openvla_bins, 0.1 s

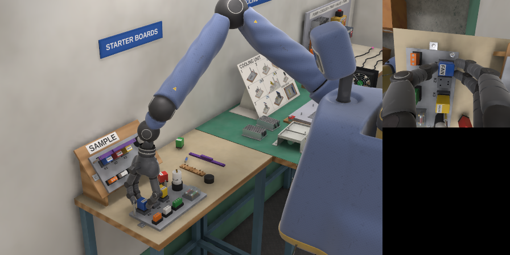R -172 261 1746, -11 94 31, -80 -27 54, 35, tips 0 -30 176, 15 28 177, -15 28 178. Camera 1069, -1 -89 -45

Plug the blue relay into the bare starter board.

129 120 126 128 130 129 58 128 128 128 128 128 128 128 128 128
